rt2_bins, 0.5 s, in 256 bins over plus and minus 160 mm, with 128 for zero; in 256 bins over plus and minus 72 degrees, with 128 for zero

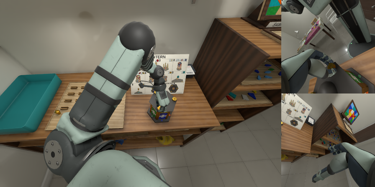R 404 -253 422, 1 0 -100, 100 0 1, 81, tips 13 -10 103, 18 89 104, 3 90 105, -11 90 102. L 414 110 169, 0 0 -100, 56 83 -1, 16, tips 14 -24 104, 20 -52 106, 5 -54 106, -8 -36 46. Base. Head 33 53. Camera 116 39 683, 51 33 -80, 55 -84 0

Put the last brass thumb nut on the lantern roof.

0 128 128 128 128 128 128 0 128 128 128 128 128 128 128 128 128 128 128 128 129 129 129 128 129 33 251 127 128 128 128 128 128 128 128 128 128 128 128 128 128 128 128 128
